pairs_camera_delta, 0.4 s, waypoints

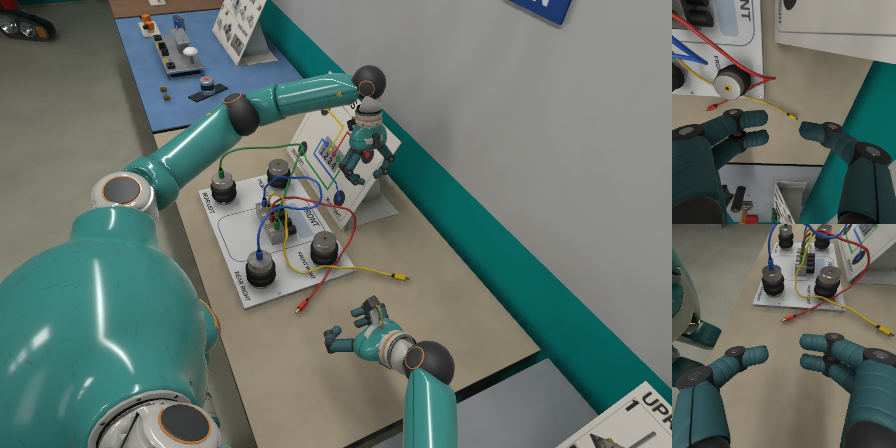R 17 189 839, -50 -7 86, 82 -37 45, 30, tips 0 -24 130, 12 23 130, -12 23 130. L 77 -106 1061, 3 81 59, 89 -29 34, 30, tips 0 24 130, 12 -23 130, -12 -23 130. Base. Camera 1668, 6 -71 -70

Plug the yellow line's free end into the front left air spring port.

R: position x=+0 y=+0 z=+0 grip=-1 thumb thumb_x=+0 thumb_y=+0 thumb_z=+0 index index_x=+0 index_y=+1 index_z=+0 middle middle_x=+0 middle_y=+1 middle_z=+0 | L: position x=+46 y=+76 z=-4 rotation rx=+8.1 ry=-23.2 rz=-13.2 grip=+1 thumb thumb_x=+0 thumb_y=+0 thumb_z=+0 index index_x=+0 index_y=-1 index_z=+0 middle middle_x=+0 middle_y=+0 middle_z=+0 | base forward=+0 left=+0 turn_left=+0.0
